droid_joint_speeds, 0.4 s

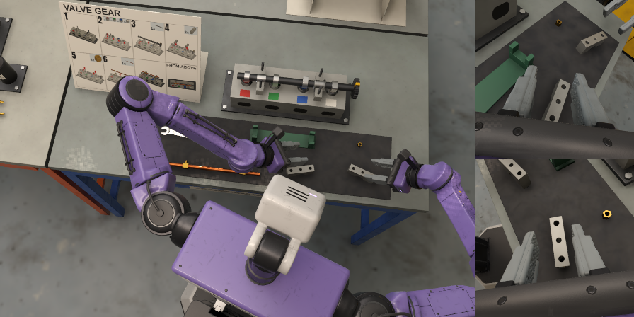R joints 92 61 64 99 125 55 -98, 491 -172 88, 0 73 -68, 100 1 0, 42. L joints 103 51 45 135 -13 39 94, 431 47 105, 56 -61 -56, -66 -74 15, 44. Torso joints 811. Base. Camera -54 6 1448, 28 14 -95, 45 -89 0

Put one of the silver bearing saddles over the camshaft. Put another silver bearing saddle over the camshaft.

[0.01, 0.00, 0.00, 0.01, -0.01, -0.01, 0.01, 0.55, 0.22, -0.29, -0.19, -0.02, 0.25, -0.17, -0.26, 0.54, 0.000, 0.000, 0.000, 0.000]
